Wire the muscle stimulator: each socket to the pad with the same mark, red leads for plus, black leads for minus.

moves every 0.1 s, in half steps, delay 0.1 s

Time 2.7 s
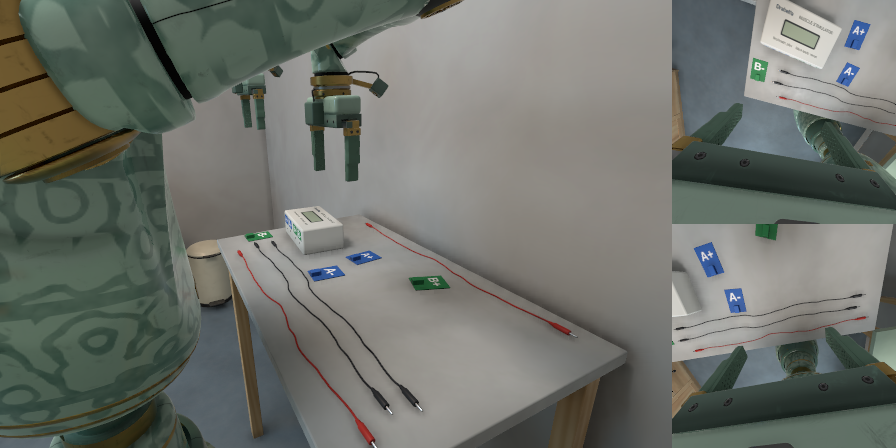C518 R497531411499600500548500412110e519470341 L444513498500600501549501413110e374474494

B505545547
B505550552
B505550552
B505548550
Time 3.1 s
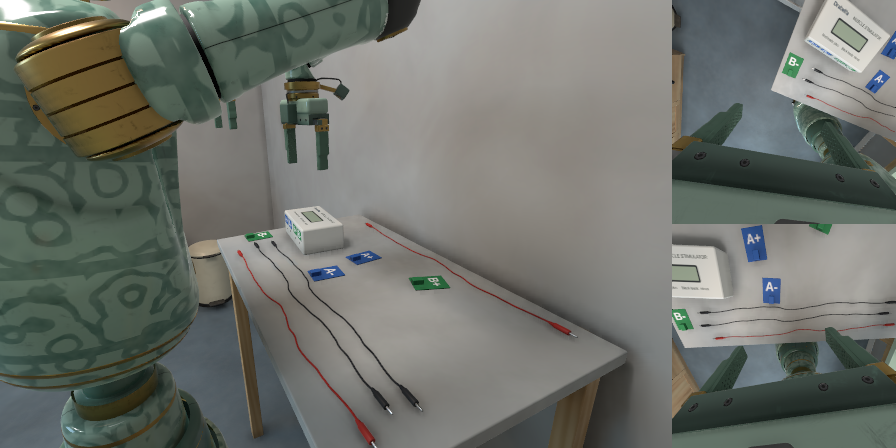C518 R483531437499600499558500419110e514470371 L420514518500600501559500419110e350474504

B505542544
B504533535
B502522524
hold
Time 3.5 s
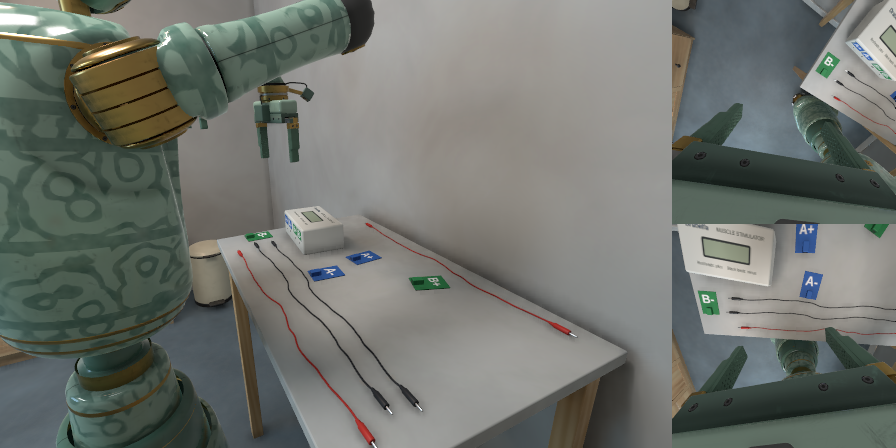C518 R463531465500600499569499427110e504470401 L390514536500600500569500428110e325474512

hold
hold
hold
hold
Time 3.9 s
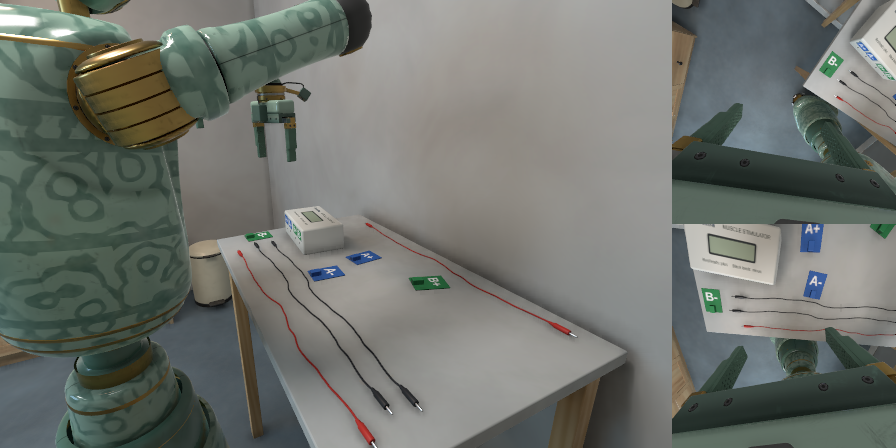C518 R463531465499600499569500428110e502470405 L389513536500600501570501428110e321474513

hold
hold
hold
hold
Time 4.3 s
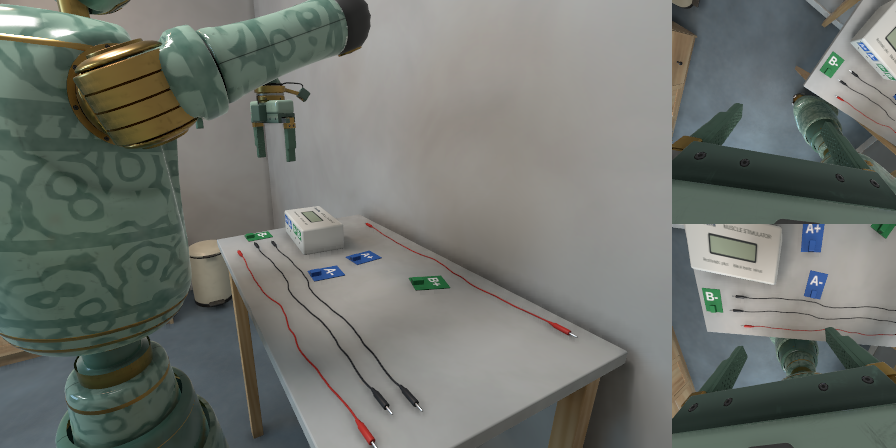C518 R463531466500600499569500428110e502470405 L389514536500600501570500428110e321474513

hold
hold
L502500500
L506502502502500498500
L512504506504500498500
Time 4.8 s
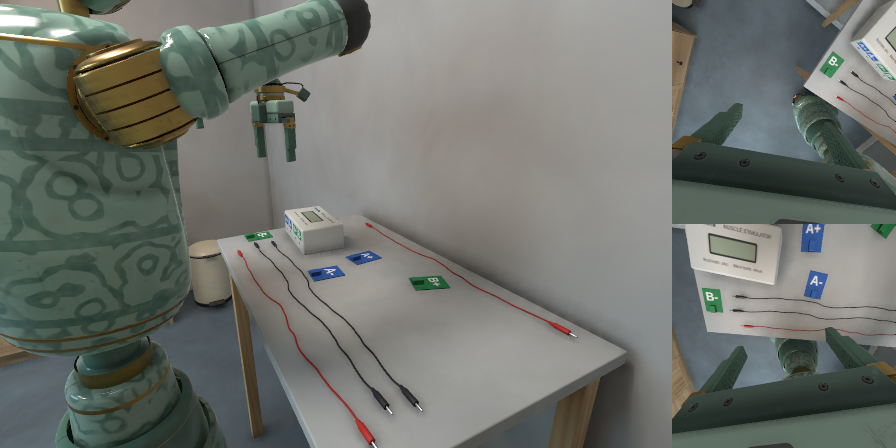C518 R462531466500600499569500428110e502470405 L389514536500600501570500428110e322474513

L518506509506500496500
L526510515508500494500
L535514519510502492500
L543516525512504490500
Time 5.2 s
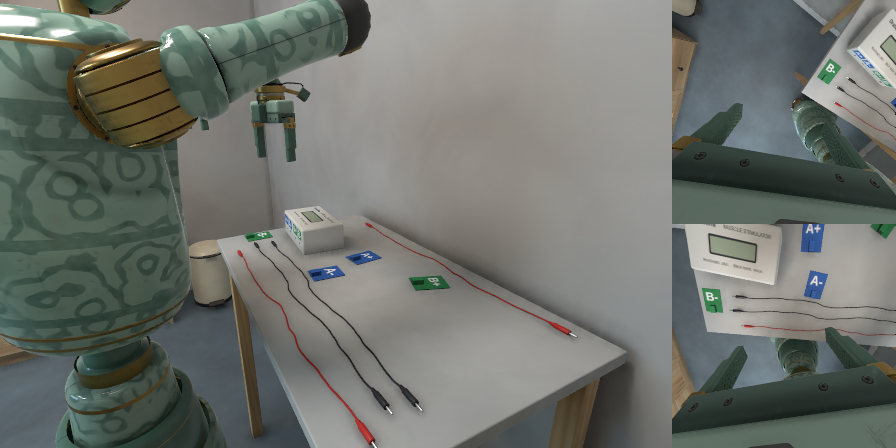C518 R462531466500600499569500428110e502470405 L393515538503600504570501428110e323474514

L551516529514506488500
L559520532518508485500e524494509
L569522536522510483500
L579522538525516481500
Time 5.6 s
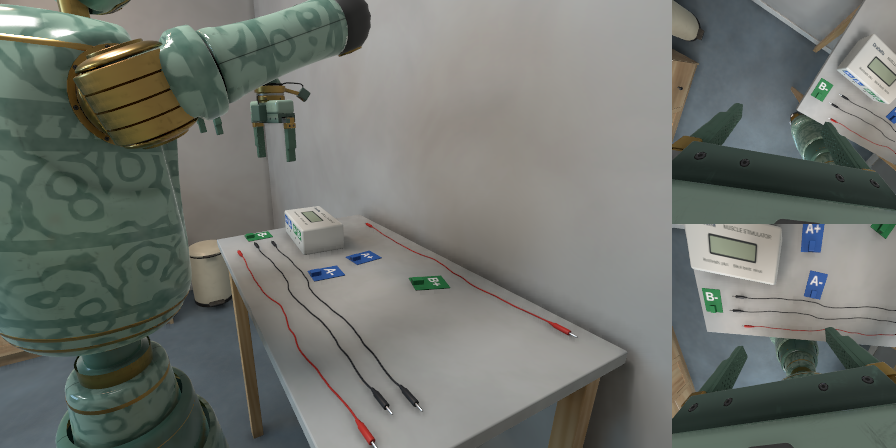C518 R462531466500600499569500428110e502470405 L403519544511599513567502426110e328474516

L591522539527522479500
L599522537531526475500
L609520531533532473500
L617518521535540471500e543516517
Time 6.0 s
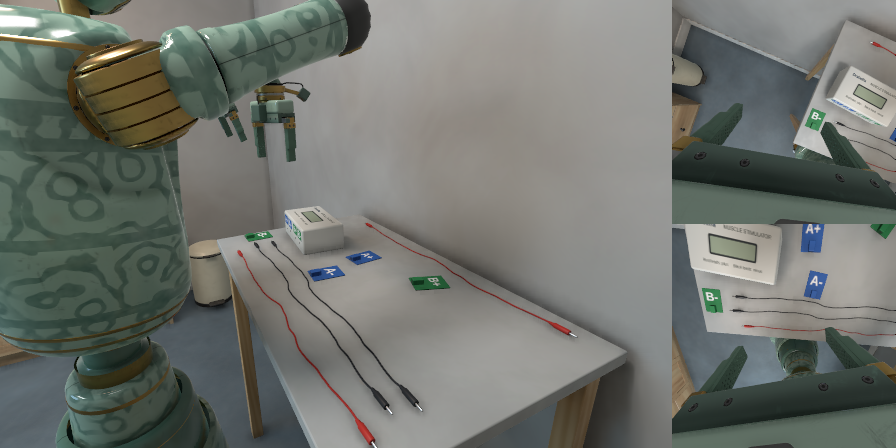C518 R462531466500600499569500428110e502470405 L419524551525593526558507419110e336475519

L626516508537548471500
L632514492539554469500
L635510474541560467500
L631504454543566465500
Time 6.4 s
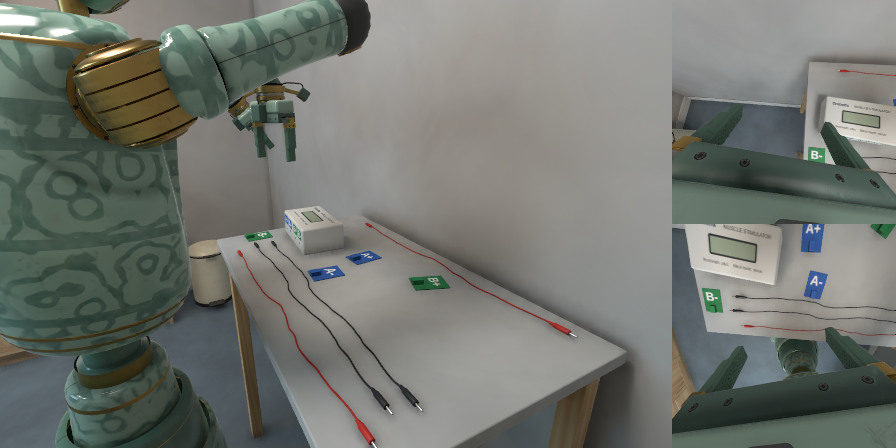C518 R462531466500600499569500428110e502470405 L447528555555575536531522407110e346479523

L622492436549572463500
L608480423559578460500
L590466415569580460500
L565456414581578462500
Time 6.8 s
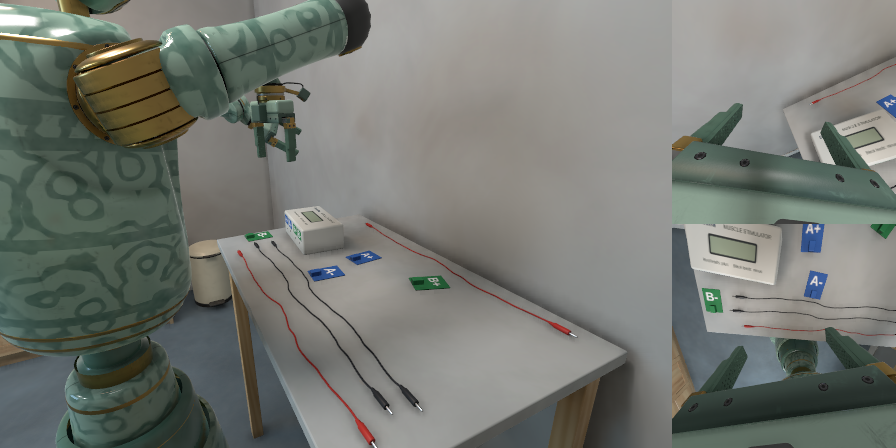C518 R463531466500600499569500428110e502470405 L470528545582551524498545411110e354487525

L542450417589576461500
L520452417597574461500
L500462422601570461500
L484476426603566461500
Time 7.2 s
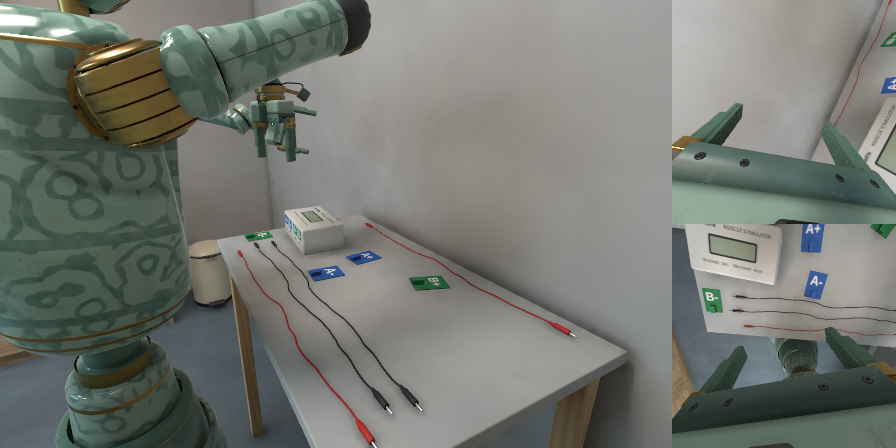C518 R463531466500600499569500428110e502470405 L483518526598518490479593469110e358492526

L472492433601564463500
L460510437599562467500e496518500
L452526447593560469500
L445542456589560471500
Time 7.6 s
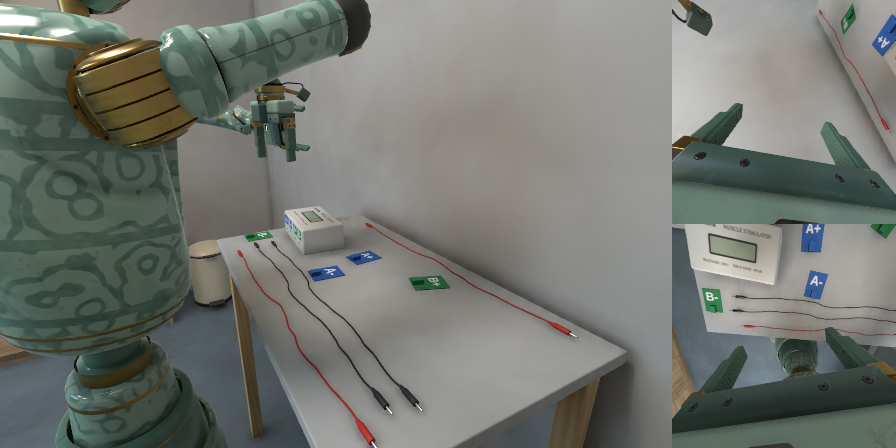C518 R463531466500600499569500428110e502470405 L478516512589513456508590544110e358495526

L441552468581560476500e500510500
L439560478575558480500e500510500
L438562490568556484500e502510500
L436560500560554488500e502508500
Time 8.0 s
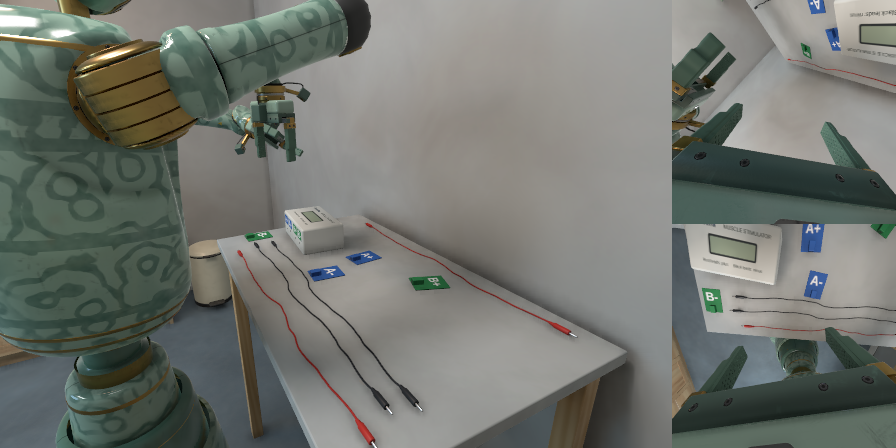C518 R463531466500600499569500428110e502470405 L467525505572528437543553573110e357498526

L436558508554550492500e500506500
L440554514548546495500e500506500
L445548518540542497500e502504500
L449542522534538499500e502504500
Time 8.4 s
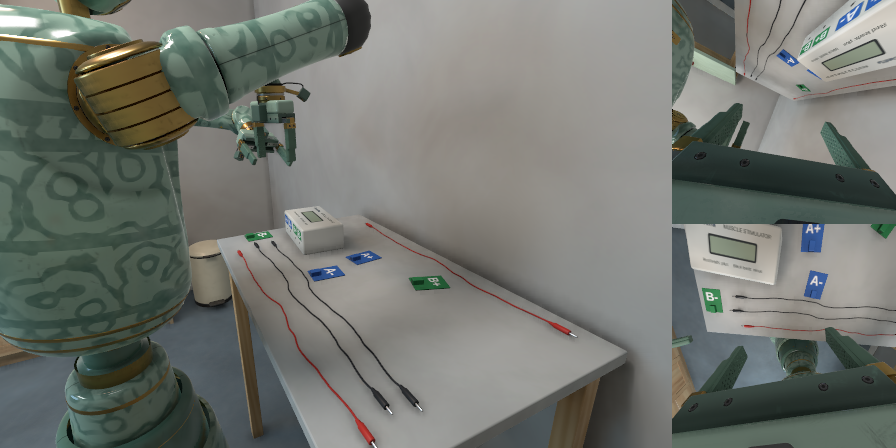C518 R463531466500600499569500428110e502470405 L453539506549554431575514564110e357500526

L453536521530534501500e502504500
L459530521524528503500e502504500
L465524519520524503500e502502500
L470518515516520502500e500502500
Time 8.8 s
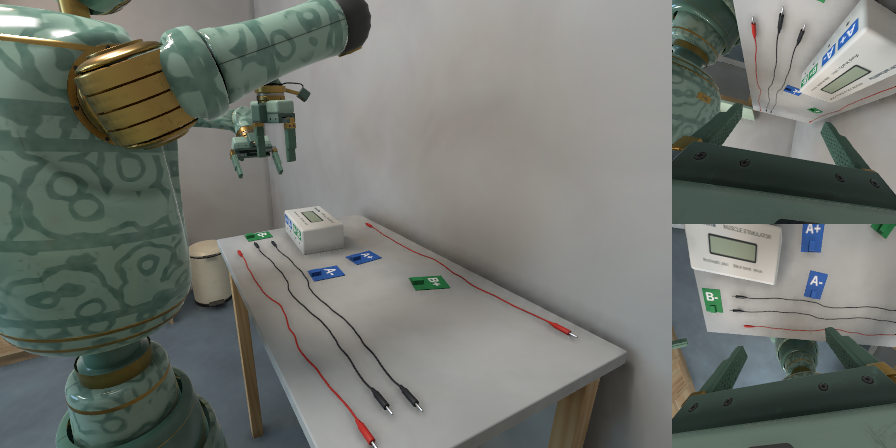C518 R463531466500600499569500428110e502470405 L444547511532568434589503546110e357501526

L478512511510514502500
L486508506506508502500
L492502502504504502500
hold
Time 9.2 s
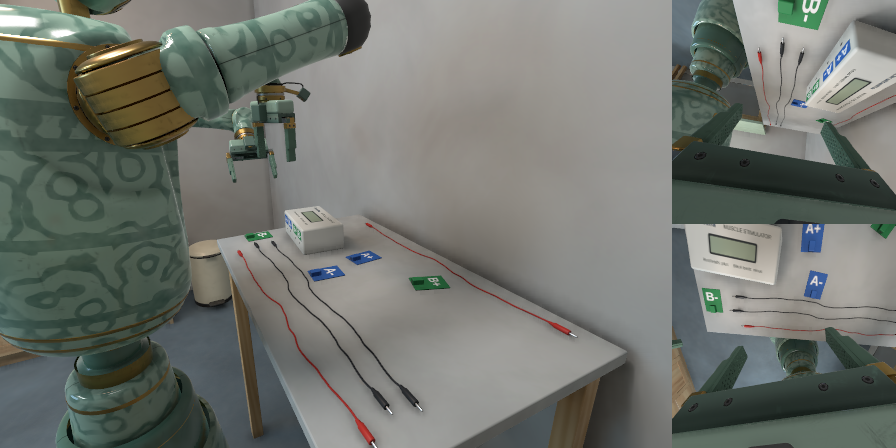C518 R463531466500600499569500428110e502470405 L439550513525573437593500537110e357501526

hold
L500500500
hold
R504500488500504498500 L502500498
R515502462500516496500 L510502494
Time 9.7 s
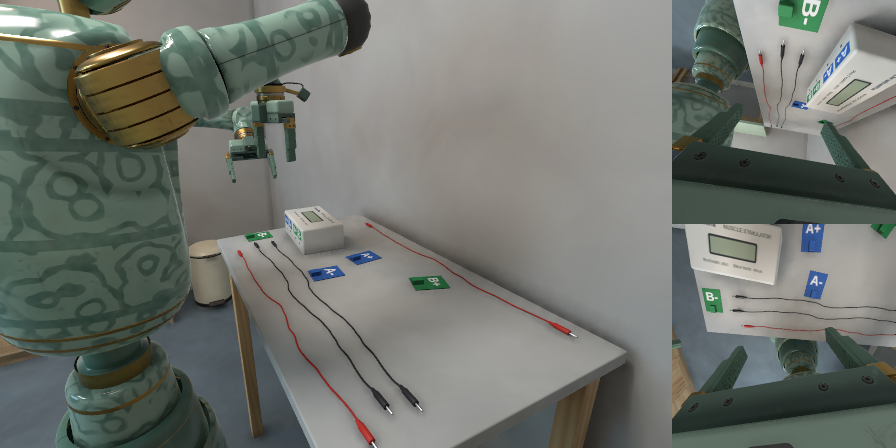C518 R463531466500600499569500428110e502470405 L439551514524574438593500536110e357501526

R528506433500528494500 L520504489
R539510411498536494500 L528504487
R543514401498542492496 L534506485
R543520399498544490500 L538510483
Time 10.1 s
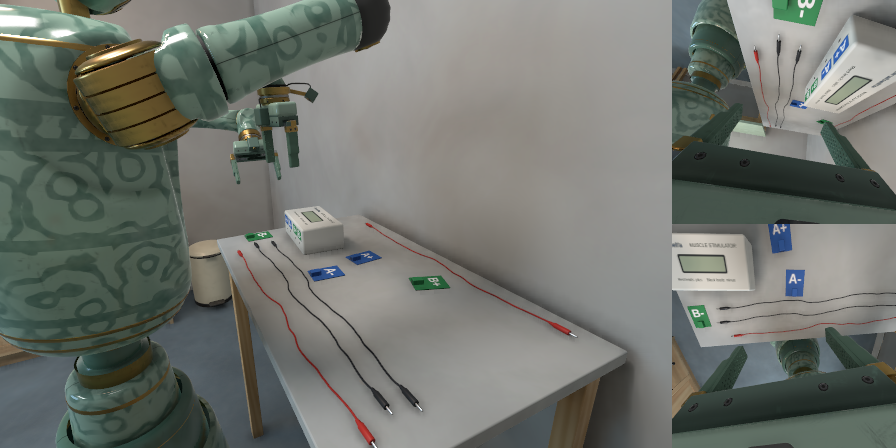C518 R469533451504600498553496415110e508470396 L443552512524574438593500536110e360501526

R541530401498544490487 L539512481500500500492
R541540403498544490500 L540514483
R539548407498544490488 L540516483500500500489
R537552407496546490500 L538520483
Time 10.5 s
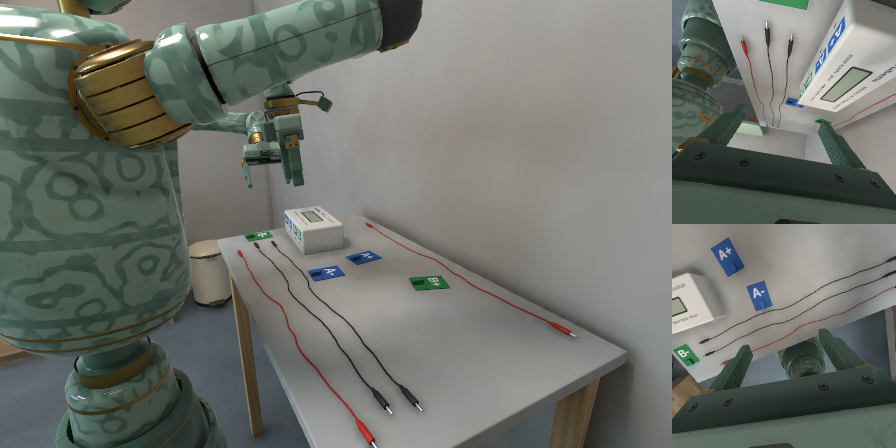C518 R478540431510599495523493403082e516472379 L451554508524574437593501536094e367503525

R539554411496546490487 L538520483502500498492
R544556417498544490500 L538520483
R550558420498544490487 L538520483500500500491
R556558424498546490500 L538522483
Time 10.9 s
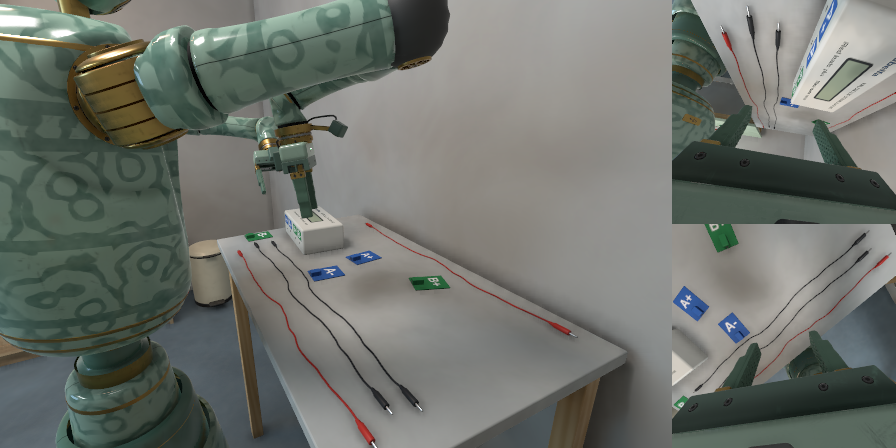C518 R487551413514598490490491401056e520479363 L459559504524574438593500535077e375506524

R560558426498546490488 L538520483500500500492
R558556424498544490500 L538520483
R554554418498544490489 L538520483500500498492
R545550415498542490500 L538520483
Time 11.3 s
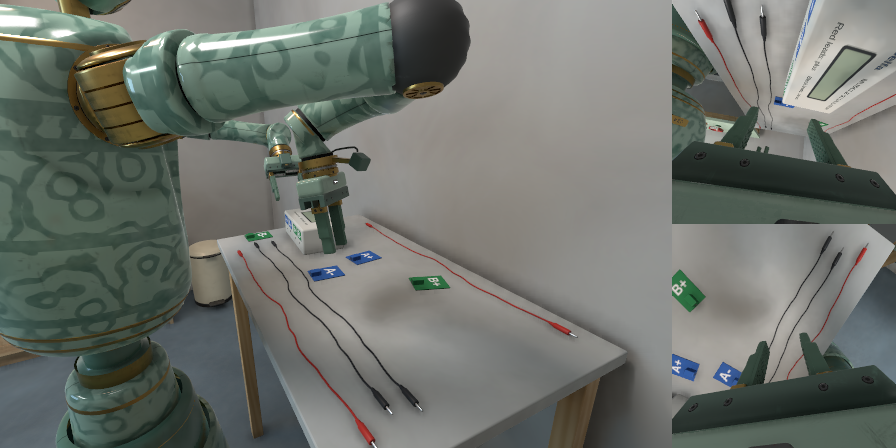C518 R499563397516597483458491410033e520487346 L467563501523574437594500535061e384509521

R537550409498540490492 L538520485502500500495
R531550405498538490500 L538520483
R523550403498538490500 L538520483
R513548404498536492500 L538518483
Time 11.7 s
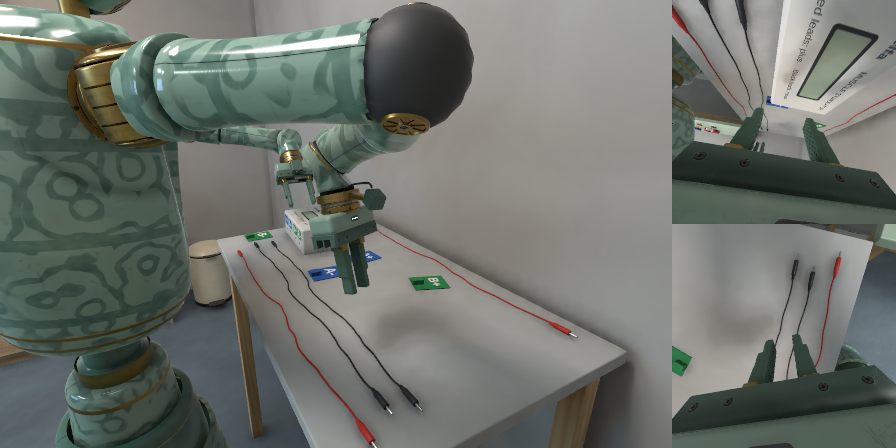C518 R506574378517596477433494426024e514494327 L476568497523574437594500535056e392512517

R509550402498534492500 L536516485
R511550402498534490500 L534514487
R515548410498534492500 L528512489
R520542423498530492500e463502459 L520510491
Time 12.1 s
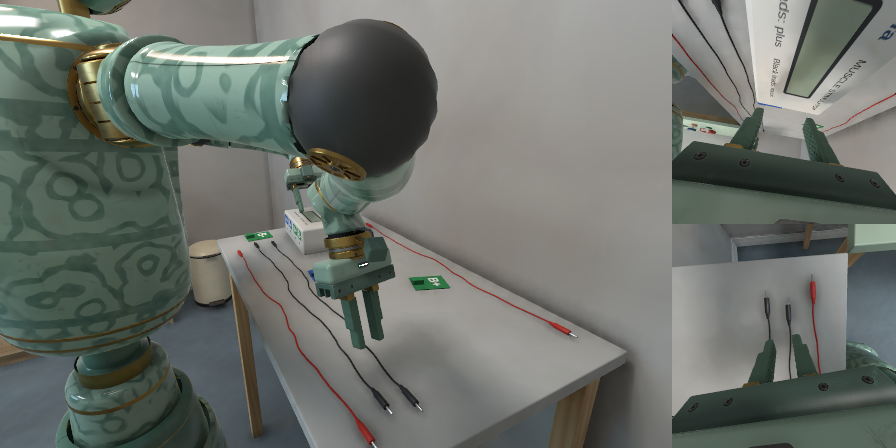C518 R509585358516595471416497445024e503500310 L483571494523574437594500535056e401514512

R518532445500522494500e479496477 L514506494
R511514474500512496500e492496490
Re500500496
R500498500
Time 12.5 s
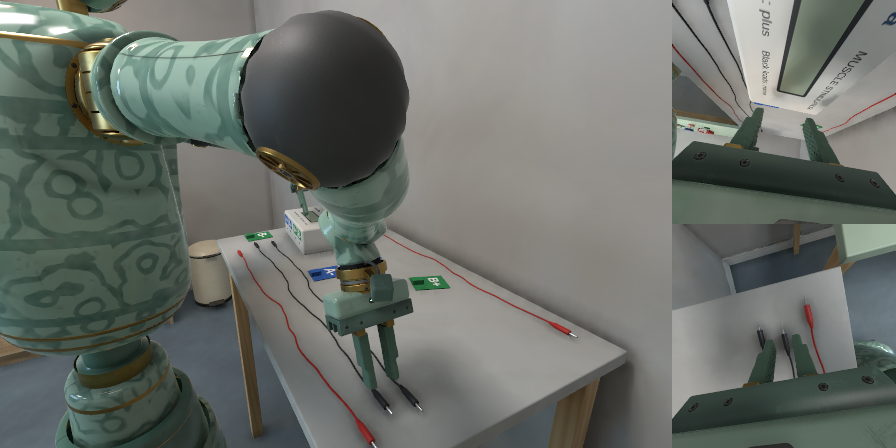C518 R512590348515594469410500457024e498500304 L485572493523574437594500535056e405514509

hold
hold
hold
R498518508500498500500
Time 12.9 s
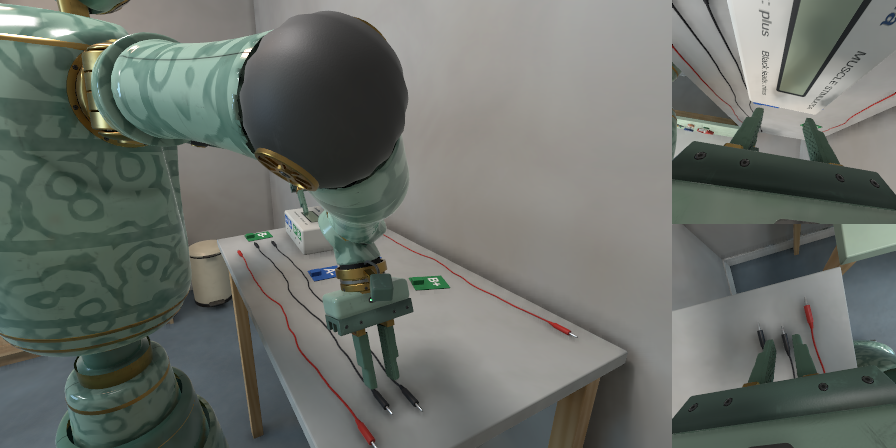C518 R512590348515594469410500457024e497500304 L485572493523574437594500535056e404514509

R494536512500496502500
R496538510
R498530504
R498524502
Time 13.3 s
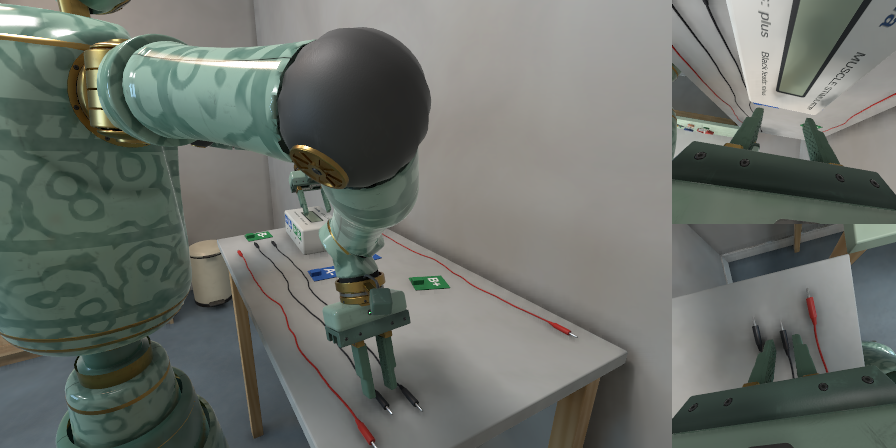C518 R511596350515594469410499455024e502501309 L485572493523574437594500535056e404515509

R498522500
R498514500 L500500500
hold
R500508500502500500500
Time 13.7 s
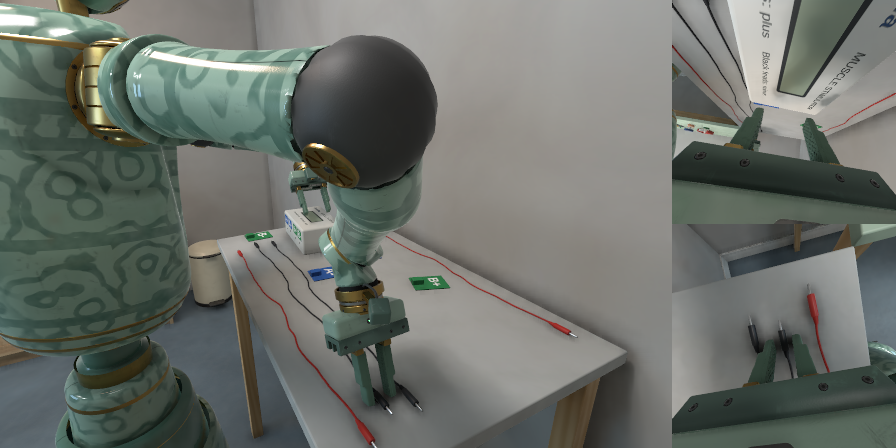C518 R511599350515594469410499455024e504502311 L485572493524574437594500535056e404514509

hold
hold
R500508498
R500506498502500500495
hold
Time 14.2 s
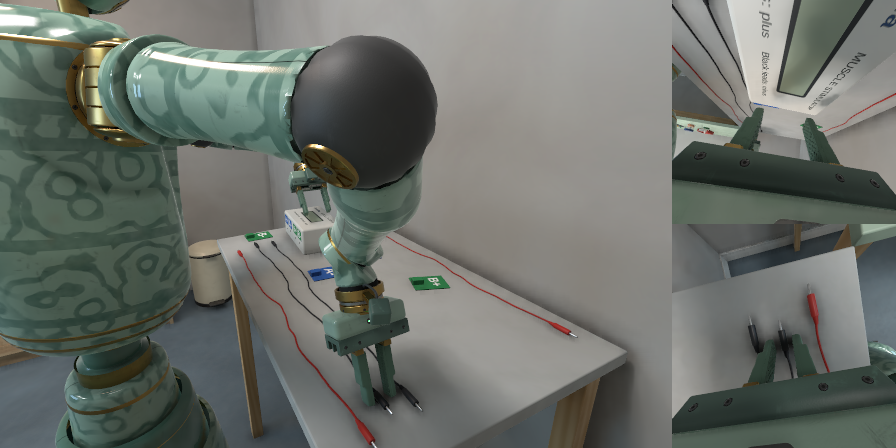C518 R511599350515594469410499455024e504502311 L485572493524574437594500535056e404515509

hold
hold
R502506500500500498480
hold
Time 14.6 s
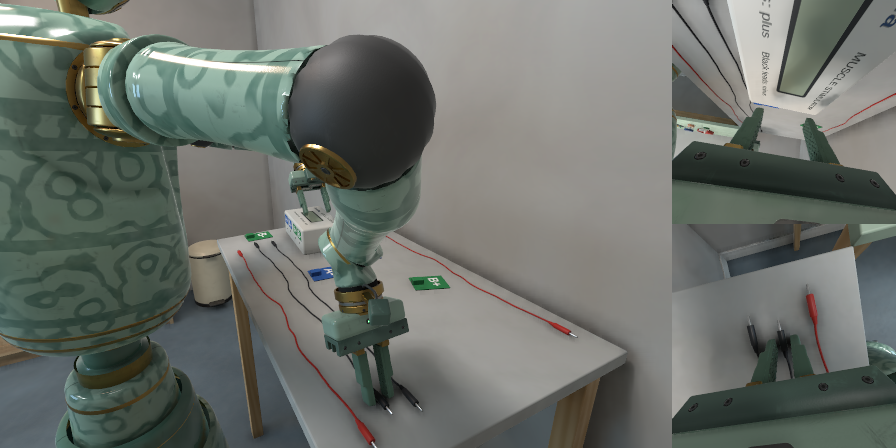C518 R511599350514594469410499456009e503502311 L485572493524574437594500535056e404515509

R504506500
hold
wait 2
R500482510502496500500
R495458524502490500500
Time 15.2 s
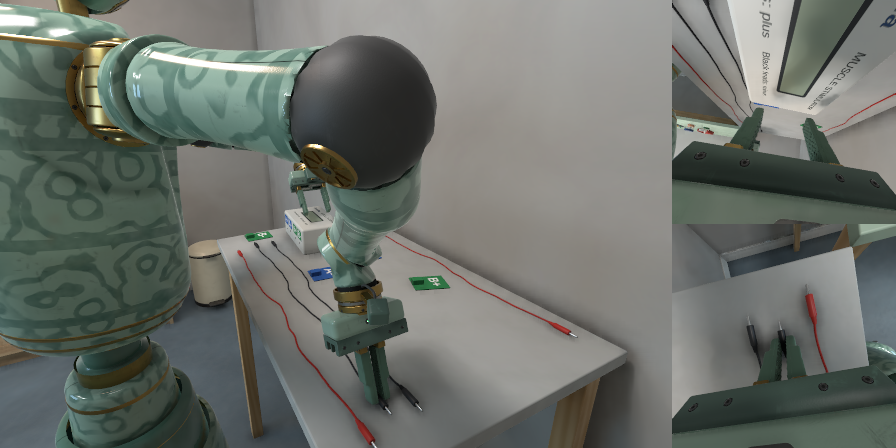C518 R511599350515594469411499455009e503502311 L485572493524574437594500535056e404515509

R480454557500482500500
R465468587500472500500
R461480603498468500500
R461482607500466500500
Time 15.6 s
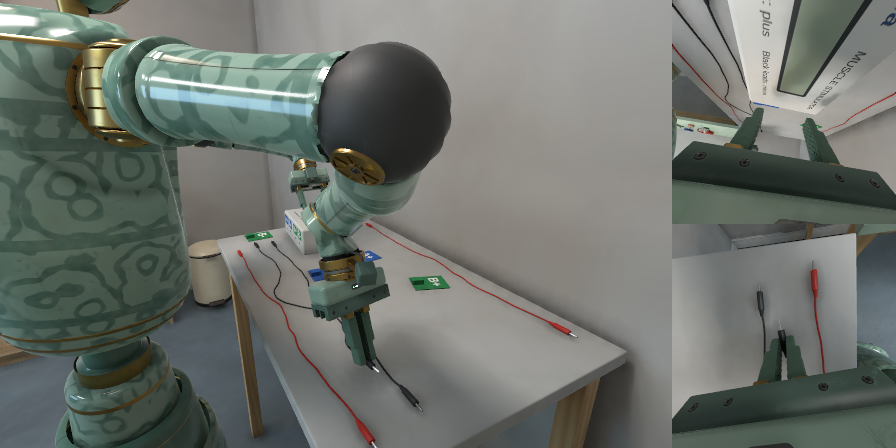C518 R506592364520594472419500442009e507502316 L485572493524574438594500535056e404515509

R459484605500464500500
R457484607500462500500
R457488607500462500500
R459490607502462500500
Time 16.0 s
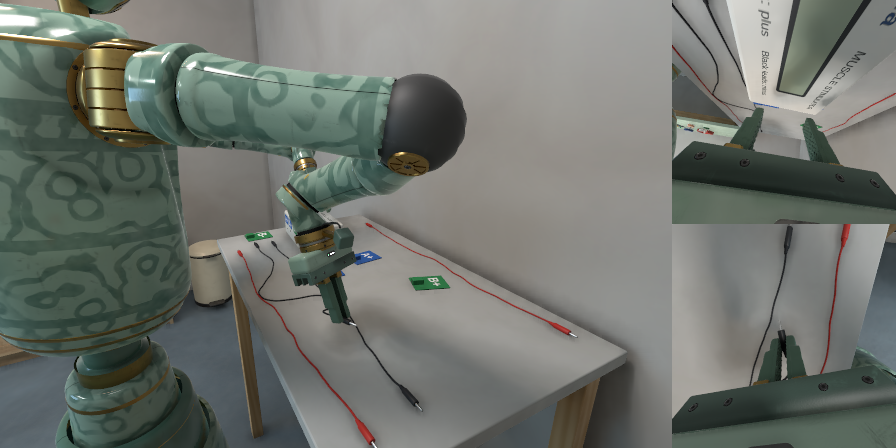C518 R498588386527594478436500423009e518505340 L485572493523574438594500535056e404515509

R459490609502460502500
R459490605500460502500
R459490607500460500500
R459490607500460500500
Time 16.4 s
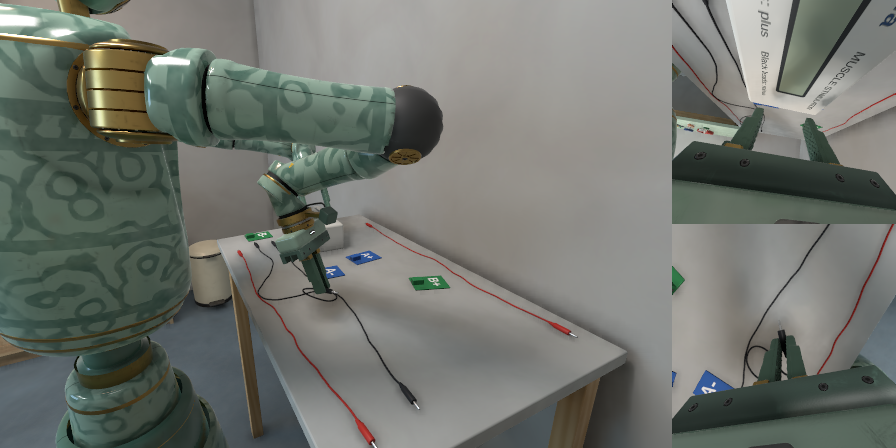C518 R489587409531594486461499408009e521507366 L486572493523574437594500535056e404515509

R459490607502460500500
R457490607502460500500
R457490607502460500500
R457492607500460500500
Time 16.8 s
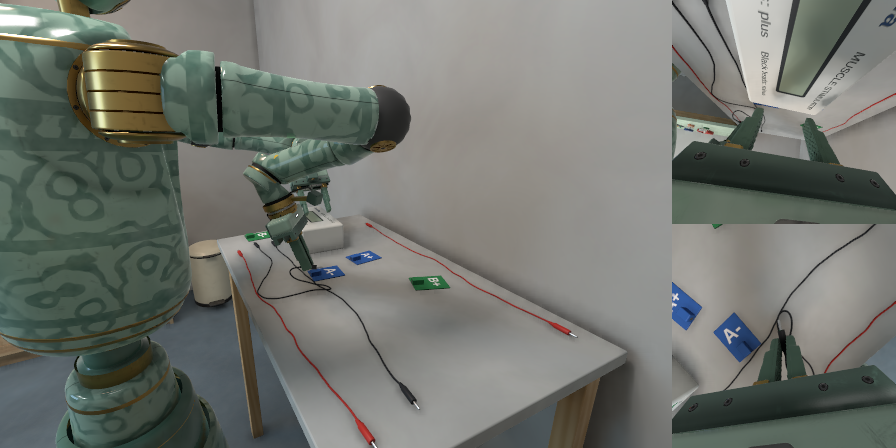C518 R480585431534594496489500401009e515506389 L486572493523574437594500535056e404515509

R457498607500462500500
R457502607502464500500
R457506607502464502500e452512563
R459510601502466502500e450518556
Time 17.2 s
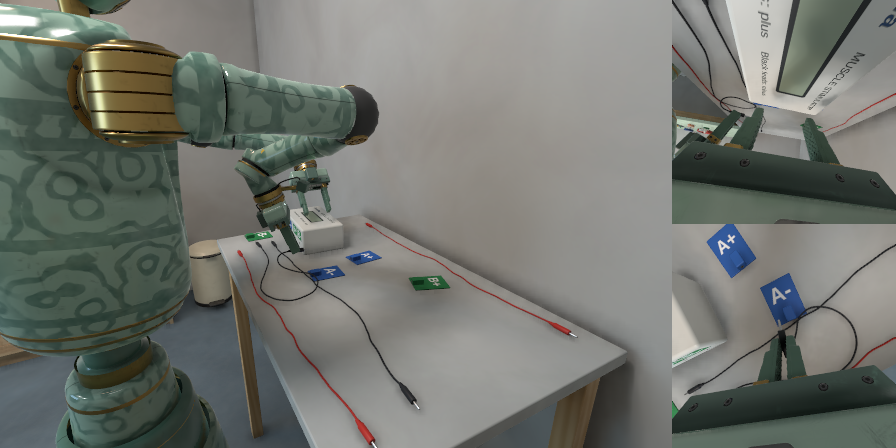C518 R472584451534594504513499401009e506505407 L485572493523574437594500535056e404515509

R465512589502472500500e453516547
R472510573502476500500
R485506540
hold
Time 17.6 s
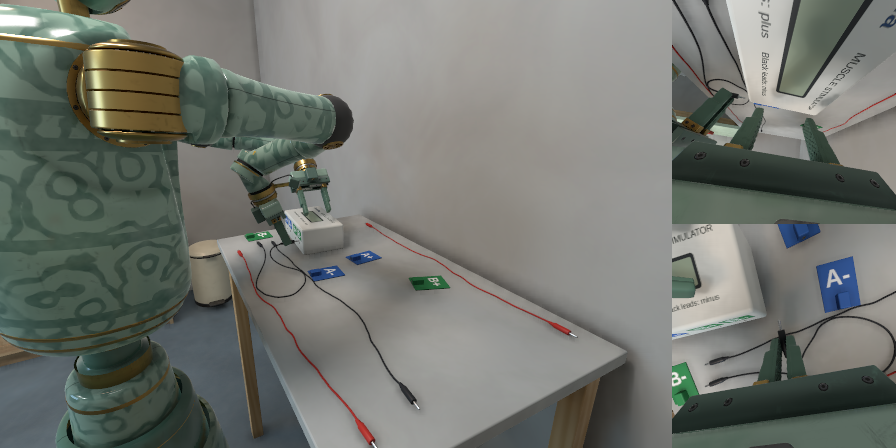C518 R464587471532594511535499406009e496508418 L485572493523574437594500535056e404515509

R500500500
R500500498500500500500
hold
hold
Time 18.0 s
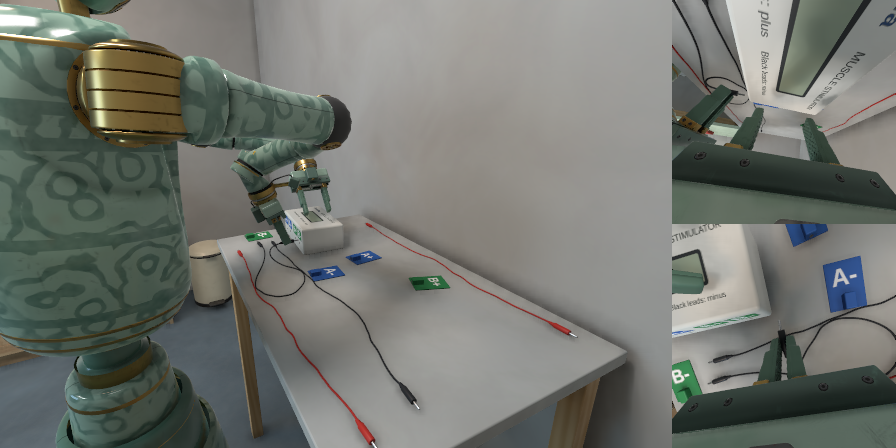C518 R464587472532594512535500406009e495508418 L485572493524574437594500535056e404515509

hold
R498500502 L500500496
R491510520 L500512490
R481522539 L501524482500502500500
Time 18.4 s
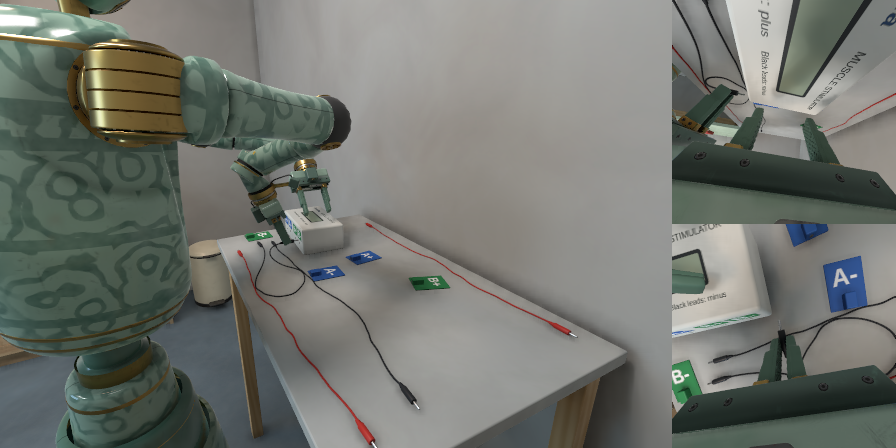C518 R464587473532594512535500406009e495508419 L486573493524574437594500535056e404515509

R475528549 L501528480
R479526547 L504526484
R495520532502500498500 L502524492
R510516516 L500520496
